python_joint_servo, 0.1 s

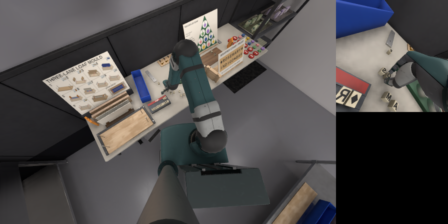R joints -16 63 106 -26 -6, 574 156 24, 2 -6 -100, 94 35 0, 6, tips 15 31 125, 16 61 126, 7 43 74. Torso joints 827. Base. Head -3 68. Camera -3 170 893, 37 -2 -93, -5 -100 0
arm.servo_j([-0.273, 1.091, 1.856, -0.454, -0.106])
arm.gripper.move(0.006)
arm.move_thumb(0.015, 0.031, 0.125)
arm.move_index(0.016, 0.061, 0.126)
arm.move_middle(0.007, 0.043, 0.074)
torso.move(0.827)
base.move(0.000, 0.000, 0.000)
head.move(-0.046, 1.187)

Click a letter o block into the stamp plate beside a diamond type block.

arm.gripper.move(0.000)
arm.move_thumb(0.018, 0.059, 0.113)
arm.move_index(0.021, 0.034, 0.113)
arm.move_middle(0.007, 0.043, 0.071)
